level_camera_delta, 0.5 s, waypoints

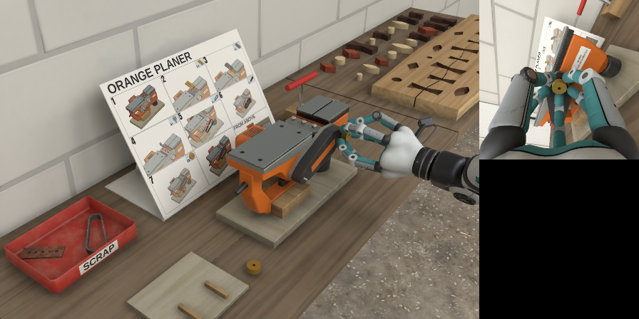R 222 544 927, -77 0 64, -36 82 -44, 31, tips 0 -24 147, 22 -7 147, 14 19 147, -13 19 147, -22 -8 147. Base. Camera 698, 0 54 84, 100 0 0

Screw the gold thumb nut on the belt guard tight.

R501500500591500424499t500500500i500499500m500500500r500500500l500500500 B500500500
